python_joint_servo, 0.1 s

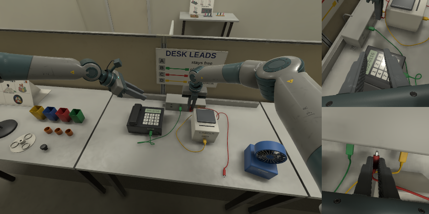R joints 90 9 -126 57 -73 57 44, 762 -105 74, 8 0 -100, 0 -100 0, 11. L joints 100 53 -116 108 -78 27 -16, 652 161 254, 33 -63 -71, -88 -47 0, 35. Torso joints 745. Base. Camera 134 10 722, 69 8 -72, 11 -99 0
right.servo_j([1.567, 0.163, -2.197, 0.999, -1.269, 0.991, 0.771])
right.gripper.move(0.011)
left.servo_j([1.750, 0.917, -2.027, 1.892, -1.354, 0.465, -0.280])
left.gripper.move(0.035)
torso.move(0.745)
base.move(0.000, 0.000, 0.000)

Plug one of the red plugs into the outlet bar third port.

right.servo_j([1.529, 0.155, -2.198, 0.966, -1.277, 0.969, 0.762])
right.gripper.move(0.007)
left.servo_j([1.750, 0.917, -2.027, 1.892, -1.354, 0.465, -0.281])
